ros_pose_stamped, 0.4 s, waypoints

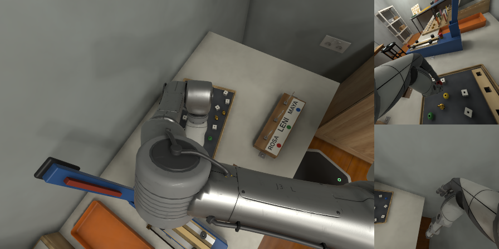R 623 -40 461, 0 0 -100, 100 0 0, 104, tips 9 -10 133, 25 112 135, 7 113 135, -11 113 131. L 515 396 80, 10 10 -99, 72 -69 0, 4, tips 16 -36 135, 17 -65 136, 7 -47 75, -11 -45 66. Camera 331 442 778, 34 -12 -93, -63 -77 -13
right_pose: {position: {x: 0.6234, y: -0.0399, z: 0.4610}, orientation: {x: 0.707, y: 0.707, z: -0.002, w: 0.000}}
right_gripper: {position: 0.1037}
right_thumb: {thumb_x: 0.0088, thumb_y: -0.0100, thumb_z: 0.1331}
right_index: {index_x: 0.0249, index_y: 0.1123, index_z: 0.1349}
right_middle: {middle_x: 0.0065, middle_y: 0.1127, middle_z: 0.1353}
right_ring: {ring_x: -0.0114, ring_y: 0.1131, ring_z: 0.1313}
left_pose: {position: {x: 0.5150, y: 0.3962, z: 0.0803}, orientation: {x: -0.918, y: -0.390, z: -0.067, w: 0.026}}
left_gripper: {position: 0.0038}
left_thumb: {thumb_x: 0.0161, thumb_y: -0.0362, thumb_z: 0.1345}
left_index: {index_x: 0.0170, index_y: -0.0651, index_z: 0.1358}
left_middle: {middle_x: 0.0071, middle_y: -0.0472, middle_z: 0.0747}
left_ring: {ring_x: -0.0110, ring_y: -0.0448, ring_z: 0.0658}

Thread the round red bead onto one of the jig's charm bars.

right_pose: {position: {x: 0.6235, y: -0.0404, z: 0.4610}, orientation: {x: 0.707, y: 0.707, z: -0.001, w: 0.000}}
right_index: {index_x: 0.0249, index_y: 0.1122, index_z: 0.1349}
left_pose: {position: {x: 0.4659, y: 0.3201, z: 0.1120}, orientation: {x: -0.850, y: -0.522, z: -0.059, w: 0.035}}
left_gripper: {position: 0.0000}
left_thumb: {thumb_x: 0.0170, thumb_y: -0.0428, thumb_z: 0.1329}
left_index: {index_x: 0.0179, index_y: -0.0589, index_z: 0.1342}
left_middle: {middle_x: 0.0070, middle_y: -0.0470, middle_z: 0.0752}
left_ring: {ring_x: -0.0110, ring_y: -0.0441, ring_z: 0.0666}
